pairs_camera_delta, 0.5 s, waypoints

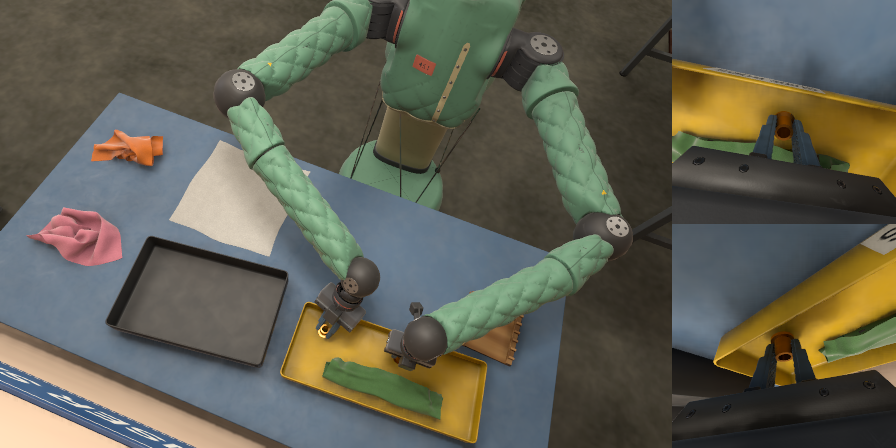R -27 263 1053, -38 70 60, 76 61 -22, 22. L 162 326 1041, -10 45 89, 94 34 -7, 22. Base. Camera 1089, 9 -44 -89

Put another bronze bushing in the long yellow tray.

R: position x=+0 y=+1 z=+2 grip=-6 | L: position x=+0 y=+1 z=+3 grip=-6 | base forward=+0 left=+0 turn_left=+0.0
